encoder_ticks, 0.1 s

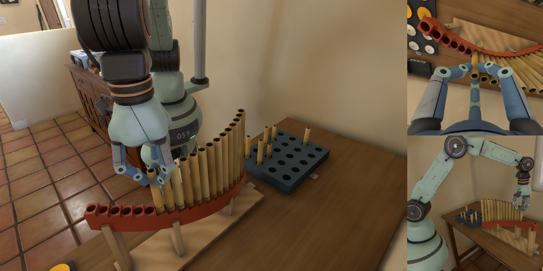R joints 34 31 78 4 65 -113, 469 -316 251, 0 0 -100, 22 98 0, 10, tips 0 -13 146, 11 6 145, -11 6 146. Torso joints 287. Base. Camera 780 -421 520, -69 50 -52, 62 79 -7
2435,2396,2935,2095,2793,764,10,0,-13,146,11,6,145,-11,6,146,287,0,0,2048

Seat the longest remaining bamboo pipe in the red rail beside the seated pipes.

2434,2399,2939,2095,2785,764,0,0,3,137,-6,-6,133,7,-7,133,287,0,0,2048
